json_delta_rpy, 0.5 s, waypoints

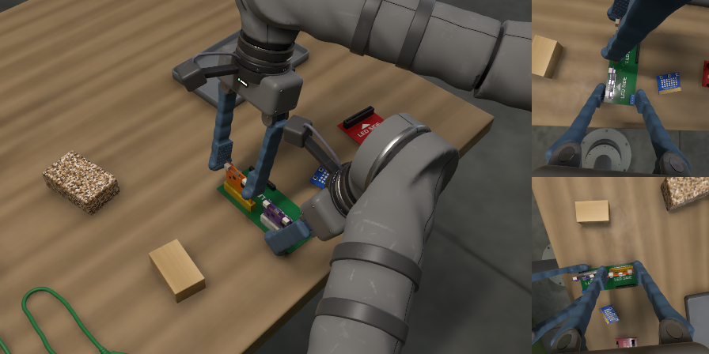R 690 -19 60, 0 26 -96, 100 -3 0, 50. L 593 -37 20, 50 -2 -86, -5 -100 0, 59. Camera 279 327 651, 48 -46 -75, -69 -72 1

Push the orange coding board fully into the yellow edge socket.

{"right": {"position": {"x": 0.2, "y": 0.0, "z": -14.4}, "grip": 0.30}, "left": {"position": {"x": -0.1, "y": -0.3, "z": -0.8}, "rotation": {"roll": 0.0, "pitch": 0.1, "yaw": -0.1}, "grip": 0.39}}
